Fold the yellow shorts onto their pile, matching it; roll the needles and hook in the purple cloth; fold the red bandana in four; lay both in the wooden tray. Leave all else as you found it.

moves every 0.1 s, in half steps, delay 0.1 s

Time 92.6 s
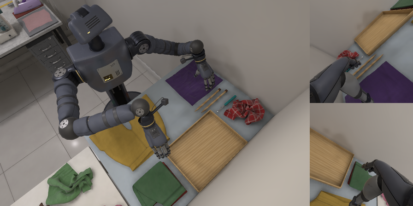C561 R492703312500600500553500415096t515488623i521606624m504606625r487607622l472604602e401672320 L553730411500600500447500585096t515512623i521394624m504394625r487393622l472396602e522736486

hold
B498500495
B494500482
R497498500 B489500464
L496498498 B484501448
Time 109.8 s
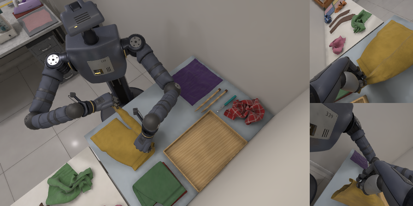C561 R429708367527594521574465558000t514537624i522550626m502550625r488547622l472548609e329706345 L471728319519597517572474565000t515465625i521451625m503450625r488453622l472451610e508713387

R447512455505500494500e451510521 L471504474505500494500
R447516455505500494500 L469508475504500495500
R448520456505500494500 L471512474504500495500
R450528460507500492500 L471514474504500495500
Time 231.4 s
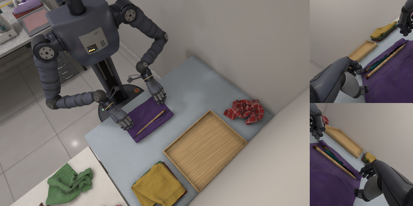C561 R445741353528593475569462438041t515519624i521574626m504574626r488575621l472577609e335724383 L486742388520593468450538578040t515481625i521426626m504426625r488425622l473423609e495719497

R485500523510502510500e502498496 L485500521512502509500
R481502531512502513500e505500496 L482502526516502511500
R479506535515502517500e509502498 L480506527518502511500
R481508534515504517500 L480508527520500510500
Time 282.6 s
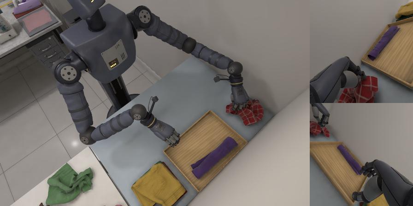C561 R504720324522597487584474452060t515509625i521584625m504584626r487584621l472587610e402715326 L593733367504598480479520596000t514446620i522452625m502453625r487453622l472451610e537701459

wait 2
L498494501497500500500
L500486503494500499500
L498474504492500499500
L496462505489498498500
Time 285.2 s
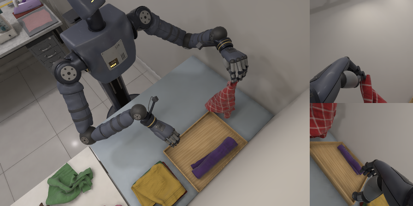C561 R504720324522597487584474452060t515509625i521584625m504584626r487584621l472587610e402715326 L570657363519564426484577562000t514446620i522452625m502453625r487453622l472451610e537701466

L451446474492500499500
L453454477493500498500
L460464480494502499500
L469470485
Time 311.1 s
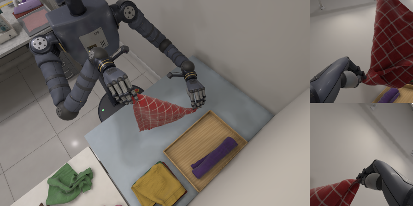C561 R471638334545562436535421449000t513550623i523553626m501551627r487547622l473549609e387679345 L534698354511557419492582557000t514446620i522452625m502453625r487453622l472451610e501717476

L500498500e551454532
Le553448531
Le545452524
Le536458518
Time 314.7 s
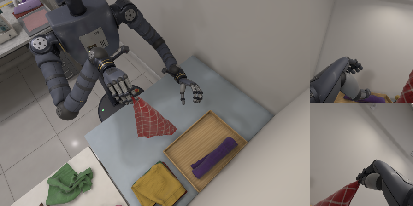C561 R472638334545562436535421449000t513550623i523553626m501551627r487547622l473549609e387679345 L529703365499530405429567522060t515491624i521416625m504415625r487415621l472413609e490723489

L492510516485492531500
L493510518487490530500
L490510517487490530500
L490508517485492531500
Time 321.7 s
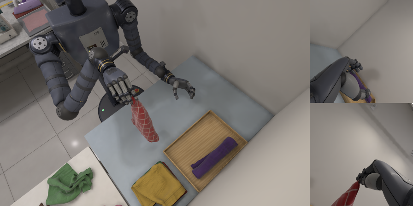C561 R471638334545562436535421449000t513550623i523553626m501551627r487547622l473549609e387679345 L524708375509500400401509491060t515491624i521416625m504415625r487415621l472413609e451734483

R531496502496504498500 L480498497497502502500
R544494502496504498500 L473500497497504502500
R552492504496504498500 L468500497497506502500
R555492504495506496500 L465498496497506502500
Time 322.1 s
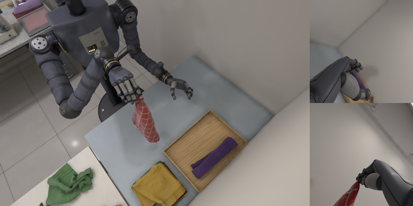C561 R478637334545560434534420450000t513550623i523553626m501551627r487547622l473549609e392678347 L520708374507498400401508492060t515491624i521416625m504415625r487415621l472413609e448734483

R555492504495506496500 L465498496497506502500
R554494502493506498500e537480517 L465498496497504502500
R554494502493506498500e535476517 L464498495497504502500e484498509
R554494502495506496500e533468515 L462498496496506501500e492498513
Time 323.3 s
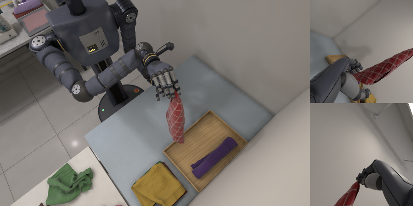C561 R509633335539550423523413456000t513550623i523553627m501551627r487547622l473549609e413658356 L499707372497491400400504502060t515491624i521416625m504415625r487415621l472413609e440733488

hold
R500500500
hold
hold
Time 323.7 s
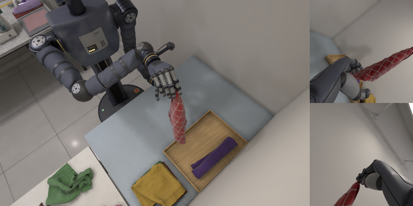C561 R510633335540550423523413456000t513550623i523553627m501551627r487547622l473549609e413658356 L499707372497491400400504503060t515491624i521416625m504415625r487415621l472413609e440733488

hold
hold
hold
hold
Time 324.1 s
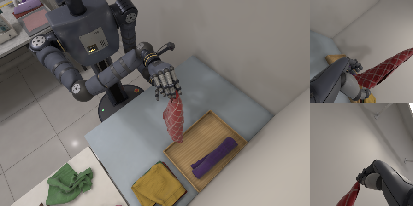C561 R510633335540550423523413456000t513550623i523553627m501551627r487547622l473549609e413658356 L499707372497491400400504503060t515491624i521416625m504415625r487415621l472413609e440733488

hold
hold
hold
hold
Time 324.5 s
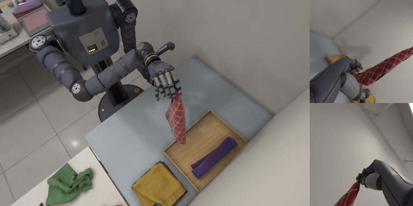C561 R510633335540550423523413456000t513550623i523553627m501551627r487547622l473549609e413658356 L499707372497491400400504503060t515491624i521416625m504415625r487415621l472413609e440733488

hold
hold
hold
hold
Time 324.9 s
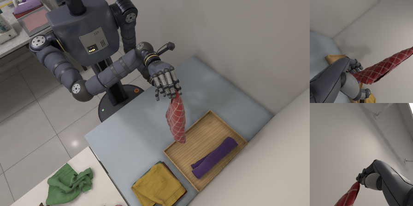C561 R510633335540550423523413456000t513550623i523553627m501551627r487547622l473549609e413658356 L499707372497491400400504503060t515491624i521416625m504415625r487415621l472413609e440733488

hold
hold
hold
hold
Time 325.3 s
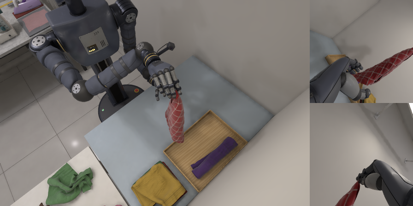C561 R510633335540550423523413456000t513550623i523553627m501551627r487547622l473549609e413658356 L499707372497491400400504503060t515491624i521416625m504415625r487415621l472413609e440733488

hold
hold
hold
hold
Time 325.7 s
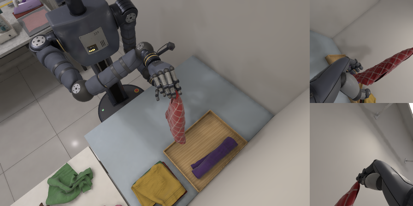C561 R510633335540550423523413456000t513550623i523553627m501551627r487547622l473549609e413658356 L499707372497491400400504503060t515491624i521416625m504415625r487415621l472413609e440733488

hold
hold
hold
hold
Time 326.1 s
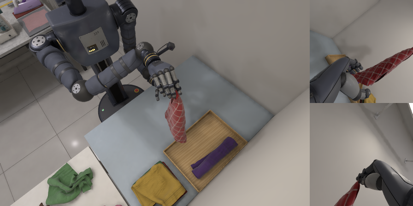C561 R510633335540550423523413456000t513550623i523553627m501551627r487547622l473549609e413658356 L499707372497491400400504503060t515491624i521416625m504415625r487415621l472413609e440733488

hold
hold
hold
hold
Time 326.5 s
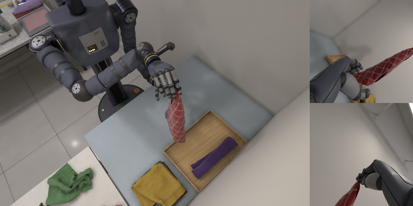C561 R510633335540550423523413456000t513550623i523553627m501551627r487547622l473549609e413658356 L499707372497491400400504503060t515491624i521416625m504415625r487415621l472413609e440733488

hold
hold
hold
hold
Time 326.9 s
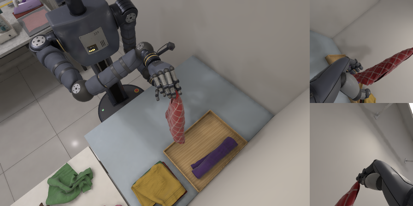C561 R510633335540550423523413456000t513550623i523553627m501551627r487547622l473549609e413658356 L499707372497491400400504503060t515491624i521416625m504415625r487415621l472413609e440733488

hold
hold
hold
hold
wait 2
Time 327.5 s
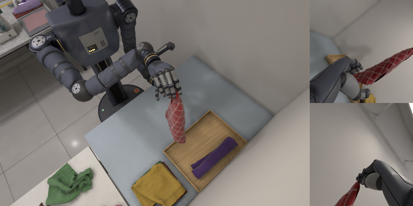C561 R510633335540550423523413456000t513550623i523553627m501551627r487547622l473549609e413658356 L499707372497491400400504503060t515491624i521416625m504415625r487415621l472413609e440733488

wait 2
L499500488t500494500i500505500m500505500r500505500l500507500
L501498477
L501498462500498500500i500505500m500505500r500505500l500506500e511504464
L503500453t500500501i500501500m500501500r500504500e514504458
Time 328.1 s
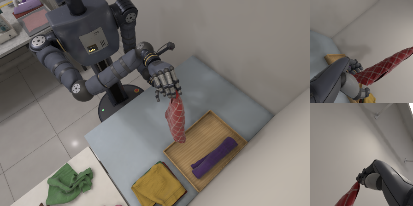C561 R510633335540550423523413456000t513550623i523553627m501551627r487547622l473549609e413658356 L499707370497491400400504503053t515487624i521419625m504419625r487418621l473419609e440733486

L502498449500498500500t500493500i500504500m500502500e513504453
L500498450501498502500t500498500i500502500m500503500e514502455
L500498450501496502500t500493499i500504500e516500454
L502498452t500501500i500501500m500501500e515500457
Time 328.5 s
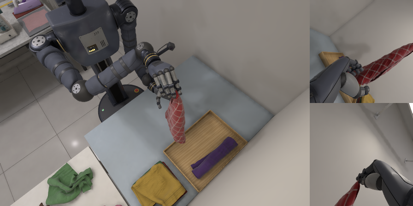C561 R510633335540550423523413456000t513550623i523553627m501551627r487547622l473549609e413658356 L499707359499491400400503501045t515482624i521423625m504422625r487422621l472420609e443734476

L500500460e514498465
L501500472i500499500e509498476
L502500486e505498486
L500498497e504500495
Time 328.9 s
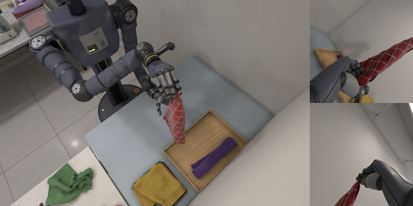C561 R510633335540550423523413456000t513550623i523553627m501551627r487547622l473549609e413658357 L500707350500491400400503500044t515483624i521424625m504423625r487422621l472420609e445734468

Le503500500
hold
hold
Lt500495500i500505500m500505500r500505500l500506500
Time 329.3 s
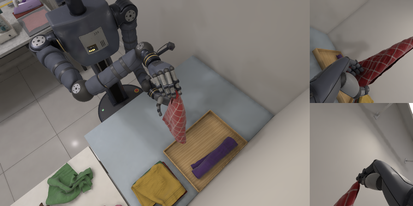C561 R510633335540550423523413456000t513550623i523553627m501551627r487547622l473549609e413658356 L500706350500491400400503500045t515483624i521423625m504423625r487422621l472420609e446734468

hold
Lt500495500i500505500m500505500r500505500l500506500
Lt500496500i500505500m500505500r500505500l500506500
Lt500496500i500505500m500505500r500505500l500506500
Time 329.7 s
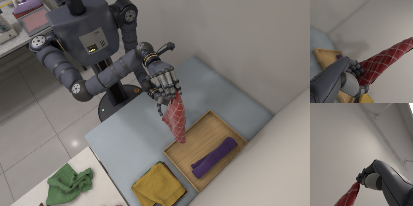C561 R510633335540550423523413456000t513550623i523553627m501551627r487547622l473549609e413658356 L500706350500491400400503500035t515478624i521428625m504428625r487427621l472426609e446734468

Lt500496500i500505500m500505500r500505500l500505500
Lt500496500i500505500m500505500r500505500l500505500
Lt500495500i500505500m500505500r500505500l500505500
Lt500495500i500505500m500505500r500505500l500505500
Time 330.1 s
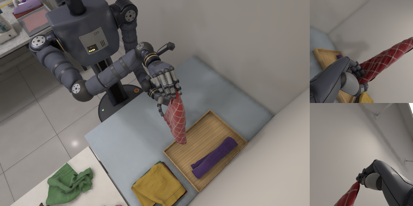C561 R510633335540550423523413456000t513550623i523553627m501551627r487547622l473549609e413658356 L500706350500491400400503500025t515474625i521434625m504434625r487433621l472433609e446734468

Lt500495500i500505500m500505500r500505500l500505500
Lt500495500i500505500m500505500r500505500l500505500
Lt500495500i500505500m500505500r500505500l500505500
Lt499495500i500505500m500505500r500505500l500505500
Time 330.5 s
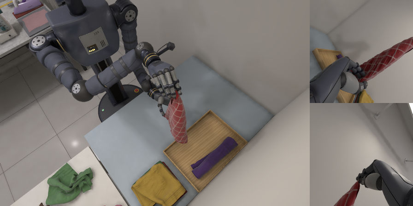C561 R510633335540550423523413456000t513550623i523553627m501551627r487547622l473549609e413658356 L500706350500491400400503500013t516468625i521440625m504440625r487439621l472440609e446734468

Lt499495500i500505500m500506500r500505500l500505500
Lt500495500i500506500m500506500r500505500l501505500
Lt500494500i500506500m500506500r500505500l501505500
Lt500494500i500506499m500506500r500505500l500505500
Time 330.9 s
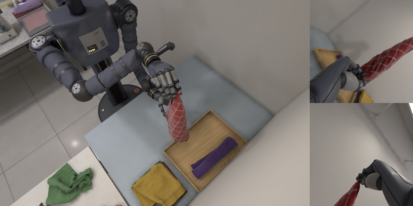C561 R510633335540550423523413456000t513550623i523553627m501551627r487547622l473549609e413658356 L500706350500491400400503500001t515462625i521446626m504447626r487446622l472446609e446734468

Lt500493499i500506498m500506499r500505500l500504500
Li500504498m500503498r500505500
Lt502479492i498512495m501506496
Lt504467484i497519492m501509494
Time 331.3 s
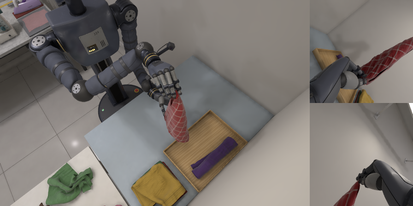C561 R510633335540550423523413456000t513550623i523553627m501551627r487547622l473549609e413658356 L500706350500491400400503500000t515461626i522448626m503451626r487452622l472451609e446734468

Lt505461478i497523489m502512493
Lm502511494
Lt505463479i496523489
hold
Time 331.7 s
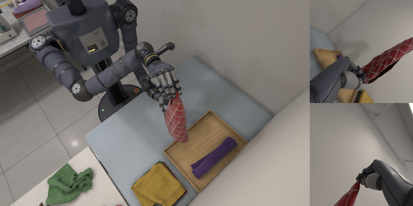C561 R510633335540550423523413456000t513550623i523553627m501551627r487547622l473549609e413658356 L500706350500491400400503500000t515458625i522448626m502453625r487454622l472451609e446734468

hold
hold
hold
hold
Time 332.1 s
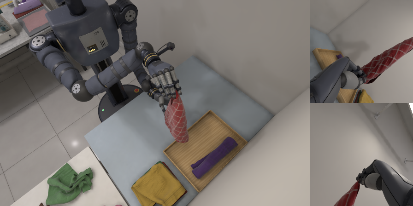C561 R510633335540550423523413456000t513550623i523553627m501551627r487547622l473549609e413658356 L500706350500491400400503500000t516458625i522448626m504452625r487454622l472451609e446734468

hold
hold
hold
hold
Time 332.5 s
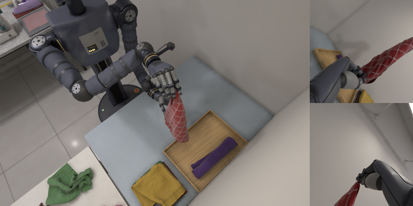C561 R510633335540550423523413456000t513550623i523553627m501551627r487547622l473549609e413658356 L500706350500491400400503500000t516458625i522448626m504452625r487454622l472451609e446734468

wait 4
R497500500 L501500502500500497500e511502504
R494500499e491490492 L502498503502500496500e526502511
R492504499503496500500e484486485 L506494505504502492500e542502516
R488506497503494500500e479490481 L509490508508502487500e554500522
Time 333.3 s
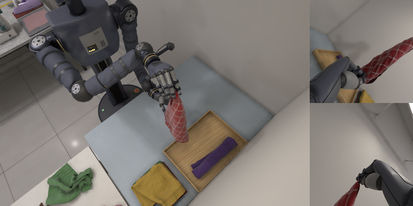C561 R509633335540550423523413456000t513550623i523553627m501551627r487547622l473549609e412657356 L500707350500492400400505500000t516458625i522448626m504452625r487454622l472451609e448734469

R481508494502494503500 L511490514511504482500e567498530
R477510492502492503500 L513486518513506478500
R471514491505490504500 L517484520515506477500
R467516489505488504500 L521480522517506473500
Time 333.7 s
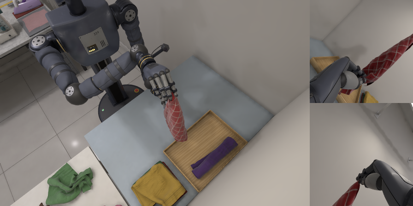C561 R506635334543552426527415455000t513550623i523553626m501551627r487547622l473549609e407657351 L502705353496500400402517504000t516458625i522448626m504452625r487454622l472451609e462733475

R466518488504488505500 L522478523519508471500
R464518489502488503500 L523478525519508471500
R463520487505488504500 L523478525517508473500
R462520486505488504500 L525476527516508471500
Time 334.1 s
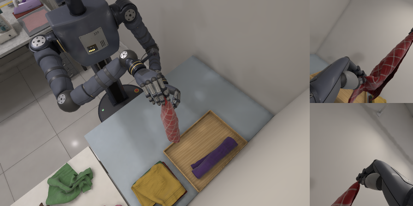C561 R499639332548555432533417456000t513550623i523553626m501551627r487547622l473549609e397661345 L507701358493515401407536512000t516458624i522448626m504451625r487454622l472451609e481728484

R459520485504488505500 L526476528519506471500
R459522485504488505500 L527474527519506471500
R460522487505488504500 L526472525519508471500
R463524487505488504500 L525472524519508471500
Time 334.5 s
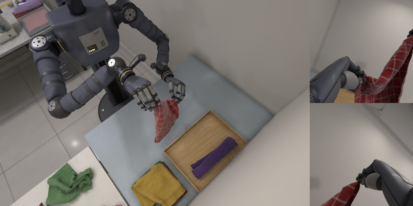C561 R491644329552559438540419456000t513550623i523553626m501551627r487547622l473549609e386665340 L513696364493529405418552522000t515457624i522447626m504451625r487454622l472451609e498717492

R466528491505488504500 L521466519516508471500
R465532493505488504500 L519464516516508471500
R466536495502488503500 L518462514519506471500
R469538498502488503500 L518458514519506471500t505465480
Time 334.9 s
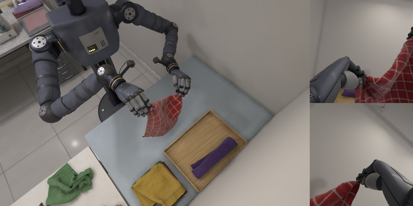C561 R483650327555563445546422457000t513550623i523552626m501551627r487547622l473549609e374670338 L517690368495543410432564535000t515457624i523447626m504451625r487454622l472451609e513701498

R472538499505488504500 L515458514519508471500
R472536499505488504500 L512460513519508471500
R473536500504488505500 L511462512517508473500
R474534499504488505500e452504498 L510464510517508473500
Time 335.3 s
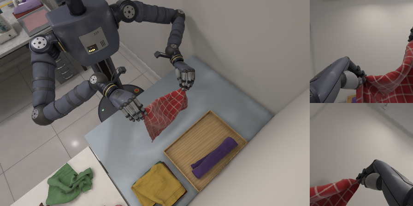C561 R477658327558565452551424459000t513551623i523552626m501551627r487547622l473549609e364674337 L521682372501556417449572547000t515457624i523447626m504451625r487454622l472451609e523683502

R476532501505486504500e453500500 L510466510519506471500
R478530501505488504500e456502500 L510466510519506471500
R480528503505488504500 L507470510515506474500
R482524503502490503500 L507474510513506478500
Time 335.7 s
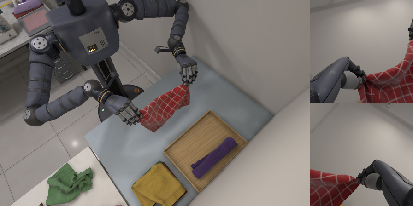C561 R472665327560568459557427462000t513551623i523552626m501551627r487547622l473549609e354675337 L524675374510565425466573559000t515457624i523447626m504451625r487454622l472451609e526670503

R506494501500502500500 L501502502500500500500
R513484500499506498500
hold
hold
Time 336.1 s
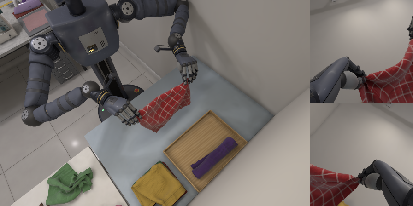C561 R471666328561569460558428462000t513551623i523552626m501551627r487547622l473549609e353675337 L524674374511566426468573560000t515457624i523447626m504451625r487454622l472451609e527669504

hold
R503500500
hold
hold
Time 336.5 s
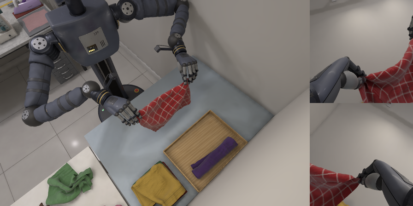C561 R471666327561569460558427462000t513551623i523552626m501551627r487547622l473549609e353675337 L524674374511566426468573560000t515457624i523447626m504451625r487454622l472451609e527669504

hold
hold
hold
hold
hold
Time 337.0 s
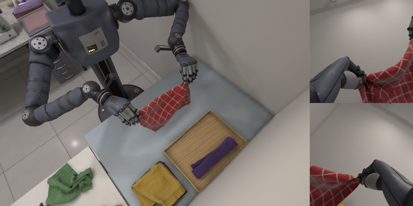C561 R471666327561569460558427462000t513551623i523552626m501551627r487547622l473549609e353675337 L524674374511566426468573560000t515457624i523447626m504451625r487454622l472451609e527669504

hold
hold
Le496516498
Le492536496
Le488548494
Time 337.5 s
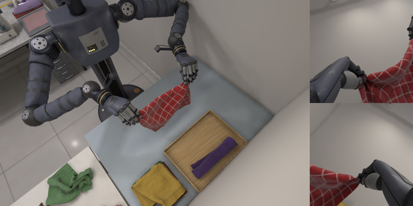C561 R471666327561569460558427462000t513551623i523552626m501551627r487547622l473549609e353675337 L524674374511566426468573560000t515457624i523447626m504451625r487454622l472451609e526670503

Le486552491
Le482556489
Le479562485
Le476566481
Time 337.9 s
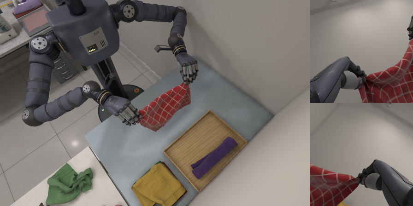C561 R471666327561569460558427462000t513551623i523552626m501551627r487547622l473549609e353675337 L524674374511566426468573560000t515457624i523447626m504451625r487454622l472451609e523681502

Le471570477
Le466572471
Le459572465
Le455572459
